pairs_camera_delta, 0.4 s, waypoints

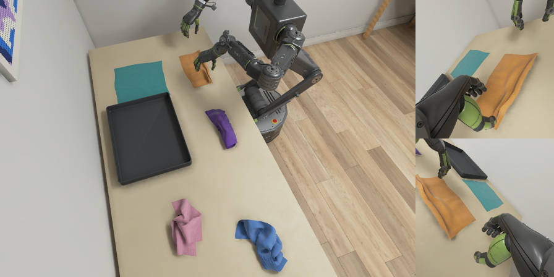R -97 -632 1517, -6 59 81, -75 50 -43, 49, tips 15 15 125, 21 79 126, 4 79 125, -13 79 122, -28 81 109. L -10 -393 1386, -2 51 86, 98 17 -7, 61, tips 15 -9 124, 21 -85 125, 4 -85 125, -13 -86 122, -28 -88 109. Base. Camera 1835, 0 -52 -85

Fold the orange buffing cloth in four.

R: position x=-39 y=-34 z=+13 rotation rx=-2.9 ry=-11.9 rz=-12.9 grip=-1 thumb thumb_x=+0 thumb_y=+0 thumb_z=+0 index index_x=+0 index_y=+0 index_z=+0 middle middle_x=+0 middle_y=-1 middle_z=+0 ring ring_x=+0 ring_y=+0 ring_z=+0 little little_x=+0 little_y=+0 little_z=+0 | L: position x=-34 y=-20 z=+13 rotation rx=-0.6 ry=+12.6 rz=+21.3 grip=+7 thumb thumb_x=+0 thumb_y=+4 thumb_z=+0 index index_x=+0 index_y=-3 index_z=+0 middle middle_x=+0 middle_y=-5 middle_z=+0 ring ring_x=+0 ring_y=-3 ring_z=+0 little little_x=+1 little_y=-3 little_z=-1 | base forward=+0 left=+0 turn_left=+0.0
